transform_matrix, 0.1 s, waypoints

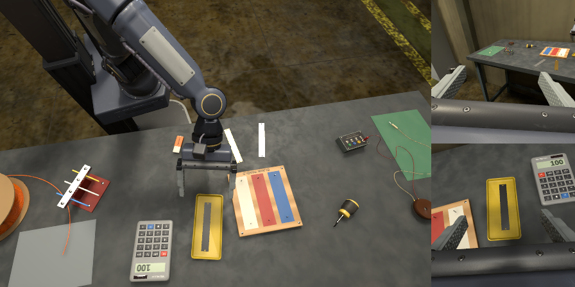R 155 -659 967, -27 -64 -72, -92 39 0, 110. L 392 36 1106, 40 -91 -7, -90 -38 -20, 110. Camera 138 -781 1494, 14 41 -90, 94 -34 -1
right matrix: -0.279 -0.922 -0.270 0.155 -0.662 0.388 -0.641 -0.659 0.696 0.000 -0.718 0.967; gripper: 0.110
left matrix: -0.154 -0.904 0.399 0.392 -0.143 -0.379 -0.914 0.036 0.978 -0.197 -0.071 1.106; gripper: 0.110

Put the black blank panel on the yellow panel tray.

right matrix: -0.275 -0.924 -0.266 0.159 -0.665 0.383 -0.641 -0.649 0.694 0.000 -0.720 0.971
left matrix: -0.154 -0.904 0.399 0.392 -0.142 -0.379 -0.914 0.035 0.978 -0.198 -0.070 1.106
